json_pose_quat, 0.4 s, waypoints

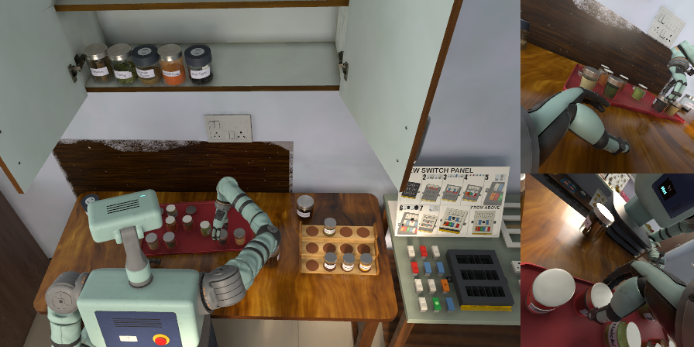R 496 -157 791, 0 0 -100, -91 42 0, 48, tips 13 8 105, 17 69 105, 3 68 106. L 347 83 749, 24 -91 -34, -97 -26 0, 66, tips 13 0 105, 18 -79 106, 3 -78 105. Base. Camera -560 -408 2267, 68 5 -73, 4 -100 -4
{"right": {"position": [0.496, -0.157, 0.791], "rotation": [0.001, 0.537, -0.843, -0.001], "gripper": 0.048, "thumb": [0.013, 0.008, 0.105], "index": [0.017, 0.069, 0.105], "middle": [0.003, 0.068, 0.106]}, "left": {"position": [0.347, 0.083, 0.749], "rotation": [0.350, 0.650, -0.498, 0.454], "gripper": 0.066, "thumb": [0.013, 0.000, 0.105], "index": [0.018, -0.079, 0.106], "middle": [0.003, -0.078, 0.105]}, "base": [0.000, 0.000, 0.000]}

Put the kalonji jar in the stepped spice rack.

{"right": {"position": [0.496, -0.157, 0.787], "rotation": [0.000, 0.537, -0.844, 0.001], "gripper": 0.028, "thumb": [0.013, 0.010, 0.105], "index": [0.017, 0.062, 0.105], "middle": [0.003, 0.063, 0.105]}}
